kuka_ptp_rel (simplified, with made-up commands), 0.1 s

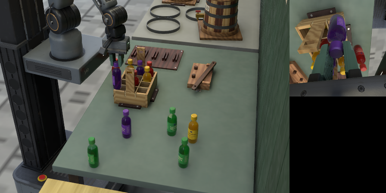R joints 18 3 133 0 44 -117, 358 -99 198, 0 -1 -100, -99 -16 0, 21. Torso joints 529. Base. Camera 1018 -1358 993, -33 76 -56, 92 39 -1

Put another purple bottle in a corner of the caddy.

PTP_REL {A1 -1.51, A2 0.14, A3 0.43, A4 0.01, A5 -0.58, A6 1.51}
GRIP(15.1)
